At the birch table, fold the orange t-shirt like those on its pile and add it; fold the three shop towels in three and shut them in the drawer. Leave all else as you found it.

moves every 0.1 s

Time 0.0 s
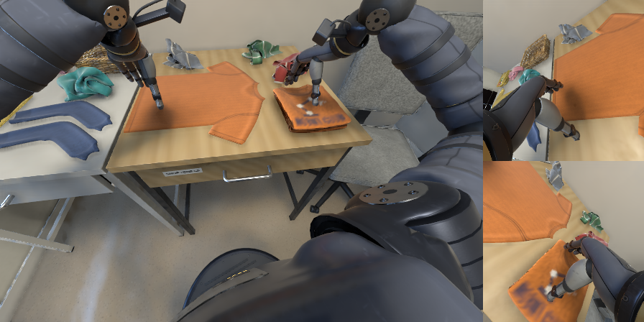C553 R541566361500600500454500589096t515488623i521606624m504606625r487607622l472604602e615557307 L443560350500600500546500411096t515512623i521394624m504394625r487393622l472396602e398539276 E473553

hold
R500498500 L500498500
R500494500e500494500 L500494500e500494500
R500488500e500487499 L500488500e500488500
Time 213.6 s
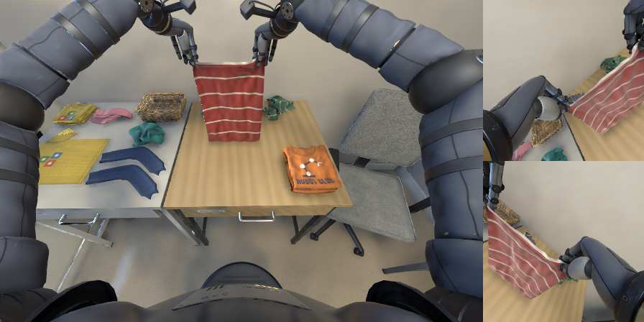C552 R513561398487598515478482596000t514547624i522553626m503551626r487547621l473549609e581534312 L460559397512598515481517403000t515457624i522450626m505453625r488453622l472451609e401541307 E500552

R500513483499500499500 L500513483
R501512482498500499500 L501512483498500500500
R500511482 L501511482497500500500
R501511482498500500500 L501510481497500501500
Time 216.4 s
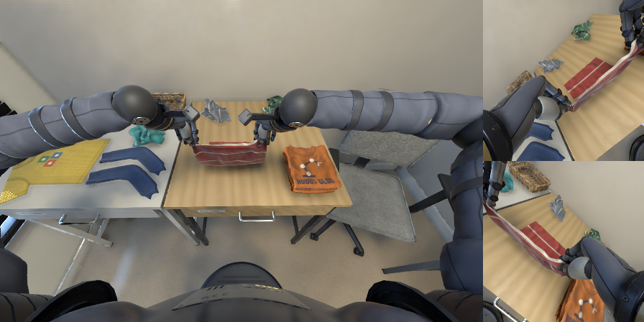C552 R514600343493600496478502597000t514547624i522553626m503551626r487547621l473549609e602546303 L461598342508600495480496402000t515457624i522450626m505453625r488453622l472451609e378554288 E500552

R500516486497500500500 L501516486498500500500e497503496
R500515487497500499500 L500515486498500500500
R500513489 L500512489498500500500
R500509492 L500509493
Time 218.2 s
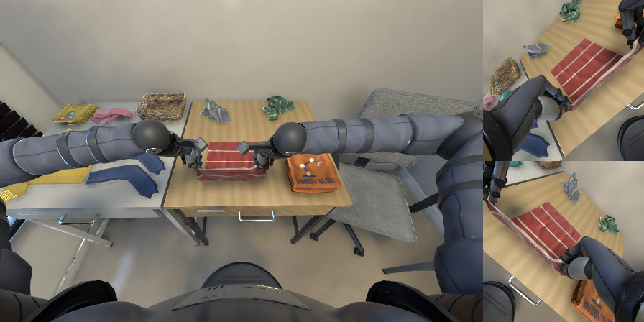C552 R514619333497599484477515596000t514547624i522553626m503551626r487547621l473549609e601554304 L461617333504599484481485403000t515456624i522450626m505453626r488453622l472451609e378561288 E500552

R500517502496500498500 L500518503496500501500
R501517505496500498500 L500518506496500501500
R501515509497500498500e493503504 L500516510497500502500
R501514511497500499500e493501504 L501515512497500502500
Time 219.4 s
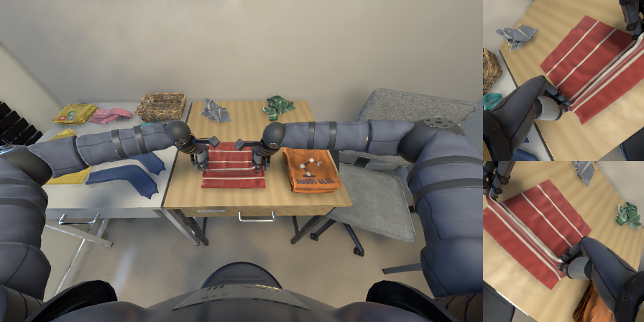C552 R515637346503595469479531593000t514547624i523553626m503551626r487547621l473549609e592561309 L461637348498595469482469407000t515456624i522450626m505453626r488453622l472451609e389567298 E500552

R500510514498500498500 L500511516498500501500
R500511514497499499500 L499512515497500501500
R500510514497499499500 L499511516497500501500
R500509514498500499500 L500510515498500501500
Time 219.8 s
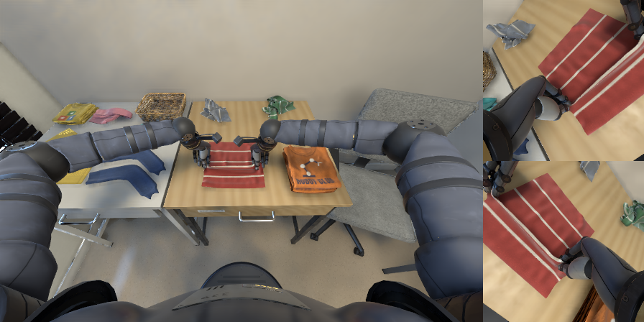C552 R515641352505594465479535591000t514547624i523553626m503552626r487547621l473549609e587564311 L461642355497594465482465408000t515456624i522450626m505453626r488453622l472451609e395569302 E500552

R501508512498501500500 L500508512498500501500
R501505508 L500505509
R500502504 L499503505
R500500501500500499500 L499501501500500500500
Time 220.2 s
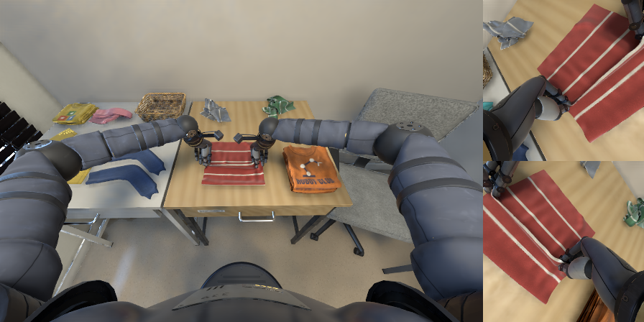C552 R515644356505593463479537591000t514547623i523553626m503552626r487547621l473549609e584566312 L461644359496593463482463409000t515456624i522450626m505453626r488453622l472451609e398571304 E500552

hold
hold
hold
R501500501t505532481i496477489 Lt505467482i496521490
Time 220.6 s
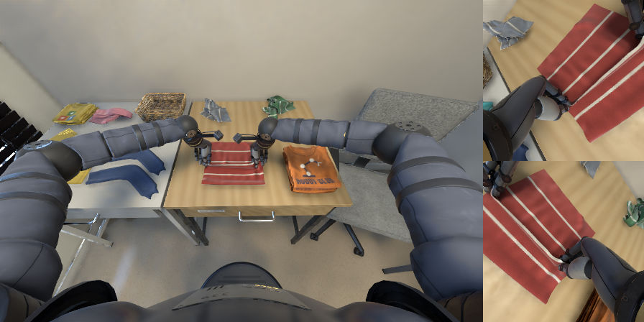C552 R515644356505593463480537590000t514547623i523553626m503552626r487547621l473549609e584566312 L461644359496593463482463409000t515456624i522450626m505453626r488453622l472451609e398571304 E500552

R501500501501499500500t504521488i497486493m502495496r500506501l498505501 L500499501501500500500t503478489i498512494m499504496r499495500l499495501
R500500501t502497498i498505500m501508499r500511501l498515501 Lt501502499i499496499m499490500r499487501l499485501
R500500501501500501500t501479501i499510498m501518500r499520501l500521500 L500499501t500518501i500484500m499478502r500479500l500478501
R500499502t501475502i500515499m500516500r501514500 L500500501501500500500t499522501i499485499m500482500l501484500
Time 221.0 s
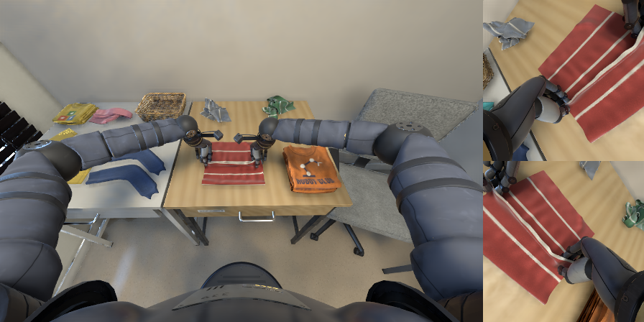C552 R515644357505593464479536591010t515537623i521560625m504564625r487562622l472566610e584566312 L461644360496593464482464408011t515465624i523440625m504437627r487436622l471433610e398571304 E500552

Rt500478502i500513499m500511500l501508499 L501499501t500519501i498484499m500487499r501490499
R500499501501500500500t500492500i500507500m500503499r501505499l501504499 L500499501501500500500t500507500i498493500m500496498l501497499
R499499501t500499500i500501500m500500499 Lt500501500
R500500502501500500500m500499500l500501500e499496501 L500500501501500500500
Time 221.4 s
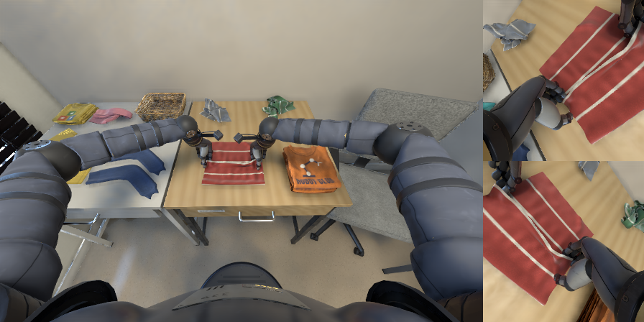C552 R515644357505594465479535591032t515523624i521570625m504570625r488569621l473572609e584566312 L461644360497594465482465408032t515477624i521430625m504430625r488430621l472428609e398571304 E500552

R500500502 Li500501500
hold
L501500500
hold
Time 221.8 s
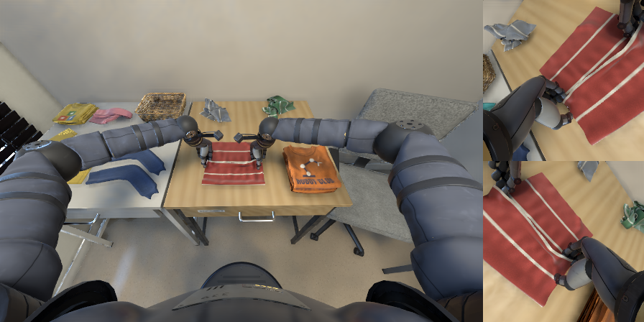C552 R515644358505594466479535591031t515524624i521569625m504569625r488570621l472572609e584565312 L461644360497594466482466408031t515476624i521430625m504430625r488430621l472428609e398571304 E500552

hold
R500496503502500501500 L500496502502500499500
R500492507505501501500 L500493505504500499500
R501490512506501500500 L500492509506500500500
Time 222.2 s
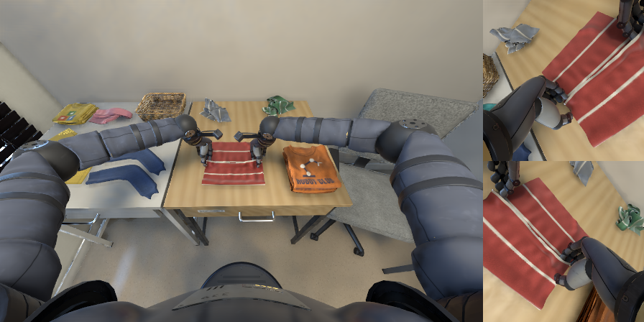C552 R515642360504595470479530593031t515524624i521569625m504569625r488570621l472572609e585564312 L461642362497595470482470406031t515476624i521430625m504430625r488430621l472428609e398570303 E500552

R501491516507501501500 L501492513508499500500
R500493519508501501500 L502493516508499499500
R501497520509501500500 L502495518508499499500
R501498521508501501500 L502497519508499500500
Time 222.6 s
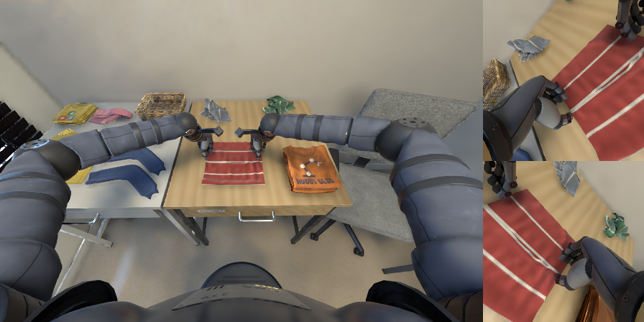C552 R515639369503598482480518596031t515524624i521569625m504569625r488570621l472572609e584564312 L462640370498598481483481403031t515476624i521430625m504430625r488430621l472428609e398570304 E500552

R502499521507501501500 L502498520508500500500
R502499521508501501500 L502498521507500500500e506499504
R501501520507501501500e495501502 L501499520507499499500e507498505
R501503520506501501500 L501502520506498499500e508503504
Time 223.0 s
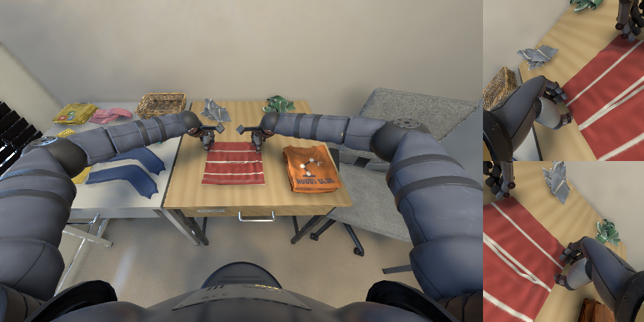C552 R516639379501600492482508598031t515524624i521569625m504569625r488570621l472572609e582565313 L463639380499600492484492402031t515476624i521430625m504430625r488430621l472428609e401570305 E500552

R501505520505501500500 L500505520505498500500e510506504
R501509519504502500500 L501509519505498500500e511507504
R501510518504502501500 L501510518505499499500
R501509514504501501500 L501510513503499499500
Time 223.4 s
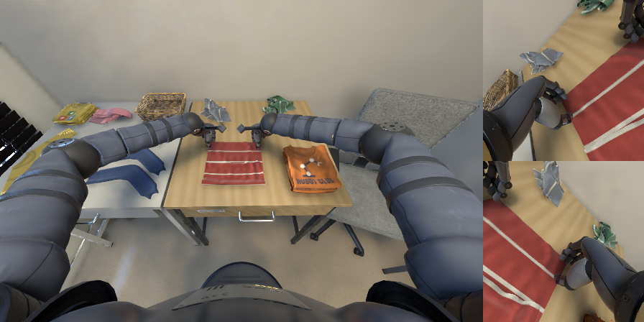C552 R516643388500600498484502599031t515524624i521569625m504569625r488570621l472572609e578567313 L463643388500600498486498401031t515476624i521430625m504430625r488430621l472428609e406573307 E500552

R501507509503501500500 L500506509502499500500
L500503505502499500500
R500500501 L500501501
hold
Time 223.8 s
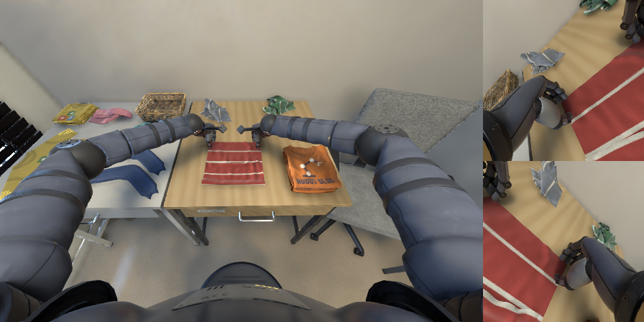C552 R516644390500600500485500599031t515524624i521569625m504569625r488570621l472572609e577569314 L463644390500600500487500401031t515476624i521430625m504430625r488430621l472428609e408575308 E500552

hold
R500501500 L500501500
R500504501 L500505500
R500506501 L500508501
R500506502 L500510502
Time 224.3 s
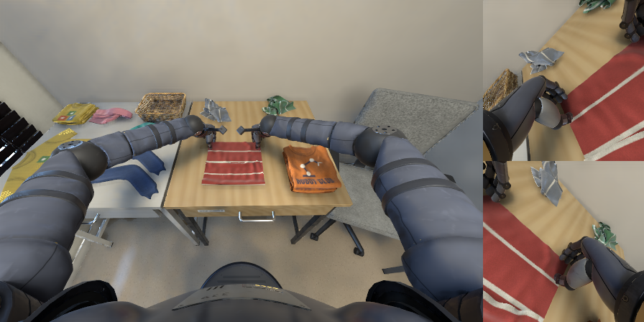C552 R516646390500600500485500599031t515524624i521569625m504569625r488570621l472572609e576570314 L463646390500600500487500401031t515476624i521430625m504430625r488430621l472428609e408576308 E500552

R500506502 L500509502
R500505501 L500507501
R501503500 L500504500
R500503500 L500505499t500499500
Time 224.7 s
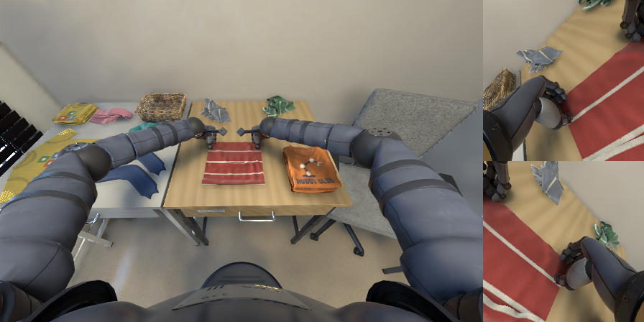C552 R516648391500600500485500599031t515524624i521569625m504569625r488570621l472572609e575572314 L463649391500600500488501401031t515476624i521431625m504430625r488430621l472428609e410577308 E500552

hold
R500502501
Lt501499500
R500503501t500501500 Li501499501m500500501
L499504500
hold
Rt501502500
Lt500499500i500499500
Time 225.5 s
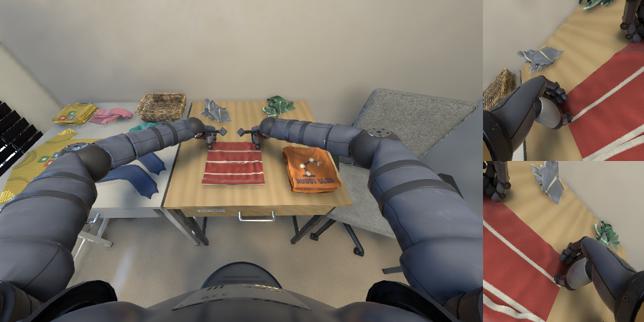C552 R516648391500600500485500599031t515524625i521569625m504569625r488570621l472572609e574572314 L463648391500600501488501401030t515476624i521431626m504431625r488430621l472428609e409577308 E500552

hold
Rt501505500i500497501m500496501r500497500l500496500 L500505499t500496500i500505500m500505500r500504500l500504500
R501504499t500506500i500496500m500496500r500496500l500495500 L500505498t500495500r500505500l500505500
R501504498i500495500m500495500l500495500 L499505497i500506500m500505500l500505500
R501504497t500505500i500494500m500495500r500496500l500495500 L499505496t500496500i500507500m500505500r500505500l500505500
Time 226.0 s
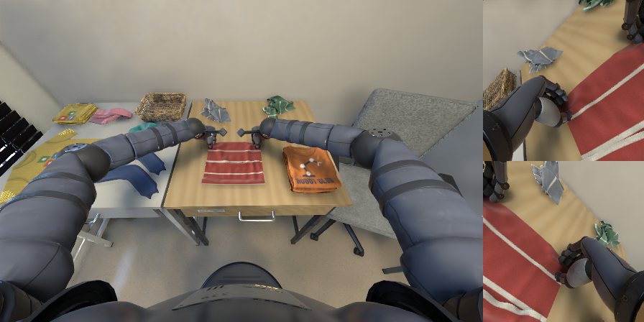C552 R516648390500600500485500599021t515529625i521565625m504564625r488566621l472567609e575572314 L463648391501600501488501401021t515472624i521436626m504436625r488435621l472433609e409577308 E500552

R501504497500500500500t500505500m500495500r500496500l500495500 L499505496t500496500i500506500m500505500r500505500l500505500
R501504497t500505500i500495500m500495500r500496500l500495500 L499506496t500496500i500507499m500506499r500505500l500505500
R501504497t500505500i500494500m500495500r500496500l500494500 L499506496t500496500i500507499m500506499r500505500l500505500
R501505497t500505500i500494500m500495500r500496500l500494500 L498506495t500496500i500506500m500505500r500505500l500505500
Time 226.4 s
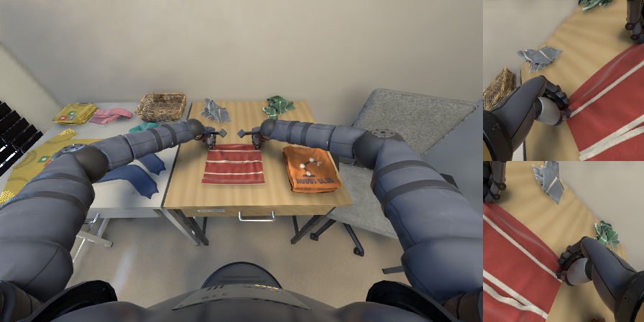C552 R517648389500600501485499599009t515534625i521558626m504558625r488561621l472560609e576572314 L463649389501600501487501401008t515467624i521444625m504442625r488442622l472440609e408577308 E500552

R501505497t500505500i500494500m500495500r500496500l500494500 L498505496t500496500i500505500m500504500r500505500l500505500
R502504497t500506500i500494500m500495500r500496500l500494500 L499506496t500496500i500506499m500505500r500505500l500505500
R502505497t500506500i500493500m500495500r500496500l500494500 L499506496t500496500i500507499m500505500r500505500l501505500
Rt500506500i500493499m500494500r500496500l500494500 Lt500496500m500505500r500505500l501505500
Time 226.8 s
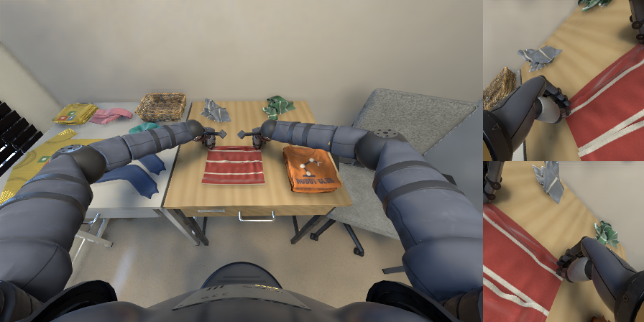C552 R517648388500600501485499599001t515538626i522554627m504553626r488556621l472552610e578572313 L463649388501600501488501401000t515462624i522449626m504448625r488448622l472446609e407577307 E500552

Rt500509499i500497499m500494500r500496500 Lt500495500i500505499m500505500r500505500l500505500
Rt501510496i499492497m500497498r500493500 Lt500495500m500501500r500504500l500504500
R501506499t502525490i498484494m501493496r500493500 Lt500493500r500503500
Rt505537481i497476490m501489494 L499506499t500492499
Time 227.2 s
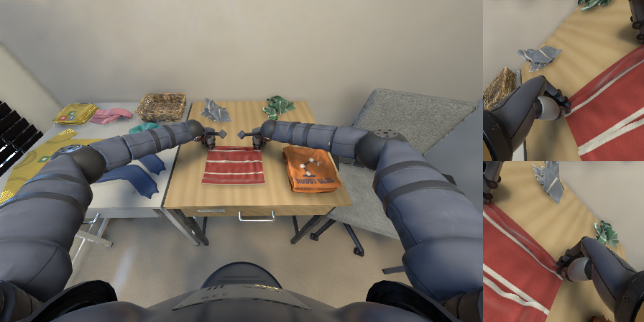C552 R517648388500600501485499599000t515539625i522553626m504552626r488548622l472549610e578572313 L463648388501600501487501401000t515460626i522451625m504448626r488453622l472451609e407577307 E500552

Rt506541478i496474488m501488494 Lt501491497i499505498m500503499
Lt502477490i498513494m501508496
Lt505465481i497520490m501512494
Ri496476488 Lt506463479i496521489m501512494
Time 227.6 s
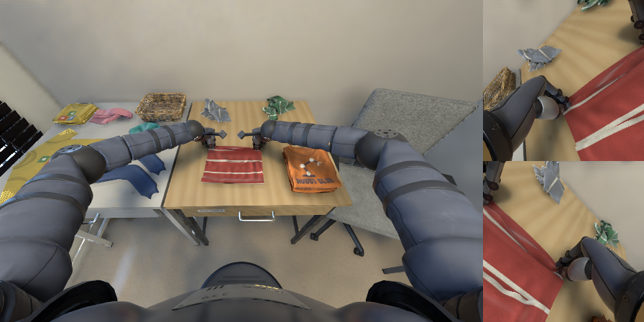C552 R517648388500600501485499599000t514540625i522550626m504551626r488547621l472549610e578572313 L463649388501600501487501401000t513450622i522454624m503451624r488453622l472451609e407577307 E500552

Rt506541478 Lt506469481i495519490
Lt507472483
R502504500 L497504500
R502502500500500500500t507540478 L497501499i497518490
R502498499501500500500 L497497499501500501500
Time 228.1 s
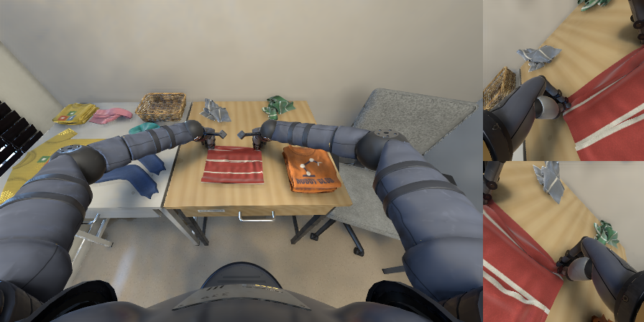C552 R517648387499600501485499599000t513541625i522551626m504551626r488547621l472549610e578572313 L463649387501600500488501401000t513449621i521454624m502451624r488453622l472451609e406577307 E500552

R502492498502500500500 L498491498502500500500
R501487497502500500500 L499486496503500500500
R501486495503500500500 L499484495503500500500
R500486494 L500486494502500500500
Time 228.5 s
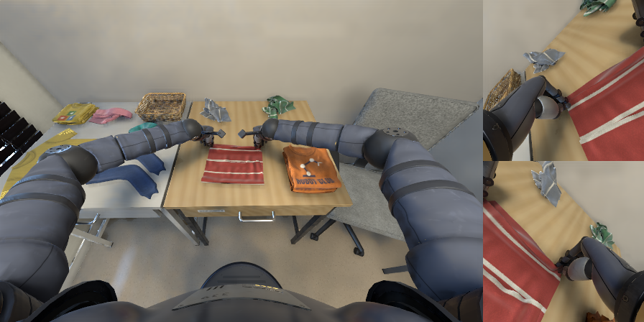C552 R518644386500600505485495599000t513542625i522550626m503552626r488547621l472549610e582570312 L462643386500600505487505401000t512449621i521455624m502451625r488453622l472451609e403576305 E500552

R500487493502500501500 L500487493502500500500
R501488491503500501500 L501488491503500500500
R500489489 L500489489t503494497i500502499m502502499r500496500l500496500
R500490489502500500500 L500491489502500499500t502498499i501500500m501501500
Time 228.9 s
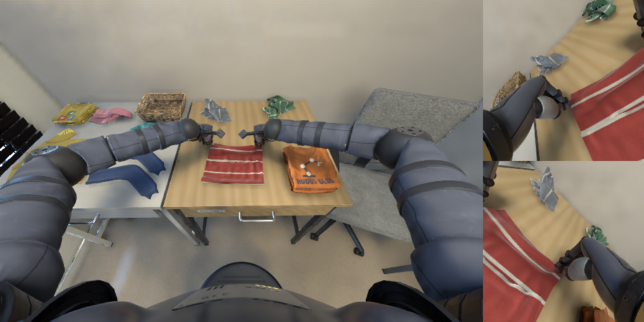C552 R518638382499600508485492599000t513542625i522550626m503552626r488547621l472549610e586568311 L463638382500600508488508401000t513450621i521454624m503451625r488452622l472450609e399574303 E500552

R500493491 L500492492t502500499i501500500m501501500
R500496494501500500500e504495499 L500496493t501502499i500499500m500501500
R500498498 L500498497t500504501i500497501m500499501
Lt500503500i501497501
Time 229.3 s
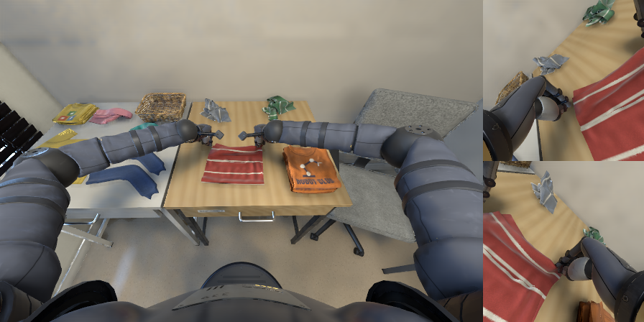C552 R518636379499599510485490598000t513542625i522550626m503552626r488547621l472549610e588567310 L462636379501600510488510401000t513452621i523453624m503451625r488449622l472447609e396574301 E500552

R500500499 Lt499503500
hold
Lt499503500m499499501
L501500500t499504500i502497501m499498501r500499500
L502501503500501500500t498511502i503491503m499492502r500493500l499494501
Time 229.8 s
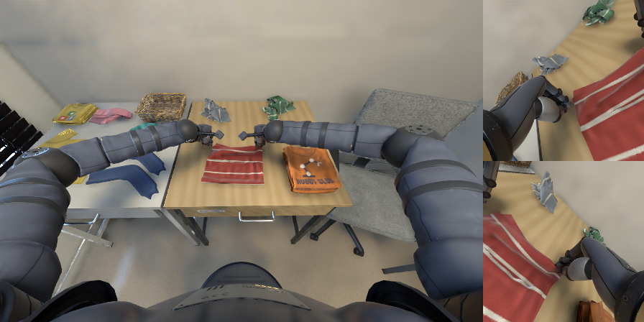C552 R518636379499599510485490598000t513542625i522550626m503552626r488547621l472549610e588567310 L463636379501600509488509401000t513453620i523453625m503451625r488449622l472447609e396574301 E500552

L504502506499502501500t498521502i502481504m499485502r500486501l499486501
L506503508498502501500t498524502i501480502m498480502r500485500l500482500
L507504509498503500500t500516501i499485501m500486500
L507505510498503500500t501507501i498491499m501491500l501493499
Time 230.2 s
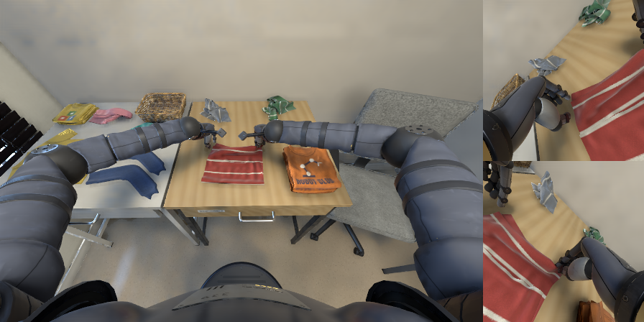C552 R518636379499599510485490598000t513542625i522550626m503552626r488547621l472549610e588566310 L465637383501600507484507402030t511476623i525432628m501431627r487434622l472430610e400574304 E500552

L507505510498503500500t502502501i498494499m501497499r500495500e513498509
L507507509498503501500i498499498m501499499e512496508
R500500500 L507508508498503501500t502499500i498501498m501501499e513500507
L506509507497502500500t501499500
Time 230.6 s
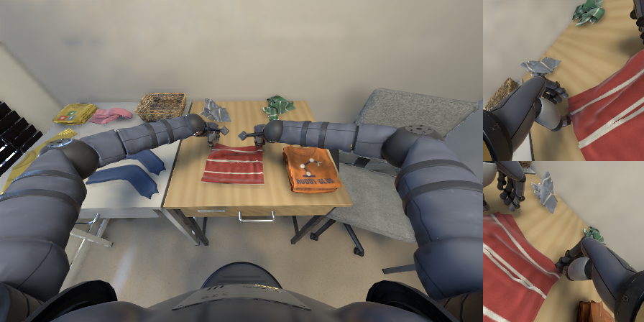C552 R518636379499600510485490598000t513542625i522550626m503552626r488547621l472549610e588566310 L468641387500600503479503402035t513478623i523428626m503429626r487429622l472427609e406573307 E500552

L504510505498502500500t501499500
L503509503499502500500
L501507502499501500500t501500501
Lt501499501i499501500m501500500
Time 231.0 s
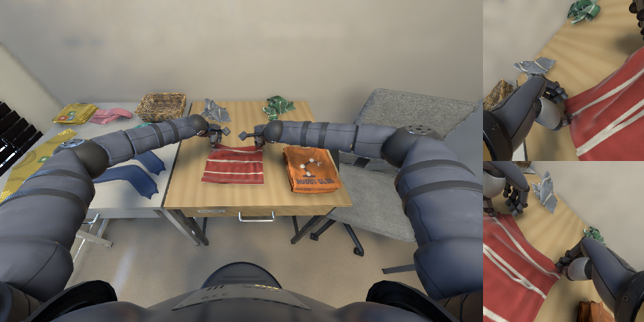C552 R518636379499600510485490598000t513542625i522550626m503552626r488547621l472549610e588567310 L469644388500600500477500403033t514477624i522429626m503429626r487429622l472427609e409575308 E500552

hold
Lm501500499
hold
L500501500
L500505500
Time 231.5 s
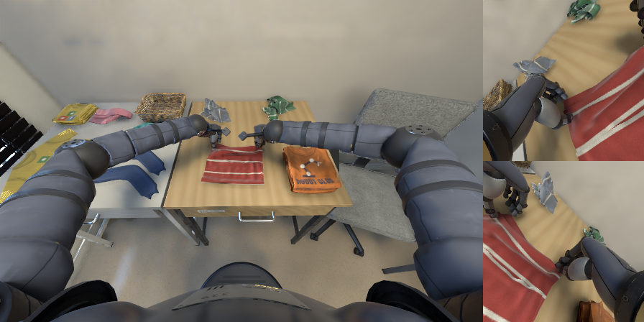C552 R518636379499600510485490598000t513542625i522550626m503552626r488547621l472549610e588567310 L469645389500600500477500403032t514476624i521430626m504429625r487429622l472427609e409575308 E500552

L501509499
L501511499
L500510500
L499507500
